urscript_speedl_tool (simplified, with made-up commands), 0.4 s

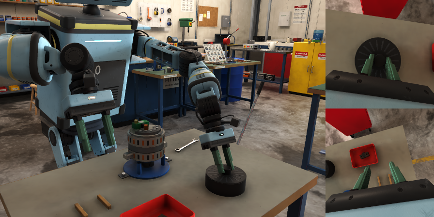R -147 255 600, 28 89 -35, -78 0 -62, 51. L 207 423 804, 24 87 -44, -86 -2 -51, 31. Base. Camera 485, 0 27 96, 100 -1 0

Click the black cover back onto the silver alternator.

right: speedl(in_tool([0.000, 0.000, 0.000, 0.00, 0.00, 0.00]), a=5)
right: rq_move(137)
left: speedl(in_tool([0.024, 0.017, -0.081, -0.01, 0.00, 0.02]), a=5)
left: rq_move(254)
set_base([0.000, 0.000, 0.000])
